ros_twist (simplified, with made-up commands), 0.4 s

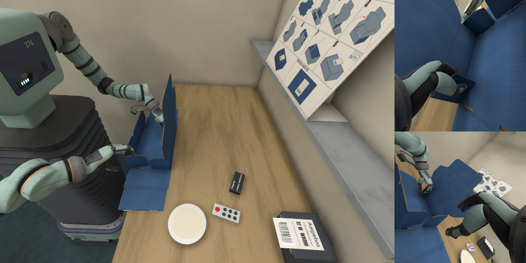R 396 -203 955, 42 38 -83, 62 55 56, 55, tips 13 6 105, 17 73 105, 4 74 106. L 481 75 831, 26 -2 -96, -73 64 -21, 0, tips 14 -37 102, 19 -47 105, 4 -47 104. Base. Camera 618 -539 1405, 1 73 -68, 100 2 3

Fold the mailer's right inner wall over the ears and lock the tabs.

right_twist: {linear: {x: 0.090, y: 0.179, z: 0.082}, angular: {x: -0.11, y: 0.13, z: -0.30}}
right_gripper: {position: 0.043}
right_thumb: {thumb_x: 0.000, thumb_y: 0.004, thumb_z: 0.000}
right_index: {index_x: 0.000, index_y: -0.015, index_z: 0.000}
right_middle: {middle_x: 0.000, middle_y: -0.015, middle_z: 0.000}
left_twist: {linear: {x: 0.000, y: 0.001, z: -0.001}, angular: {x: 0.00, y: 0.00, z: 0.00}}
left_gripper: {position: 0.000}
left_thumb: {thumb_x: 0.000, thumb_y: 0.000, thumb_z: 0.000}
left_index: {index_x: 0.000, index_y: 0.000, index_z: 0.000}
left_middle: {middle_x: 0.000, middle_y: 0.000, middle_z: 0.000}
cmd_vel: {linear: {x: 0.000, y: 0.000}, angular: {z: 0.000}}
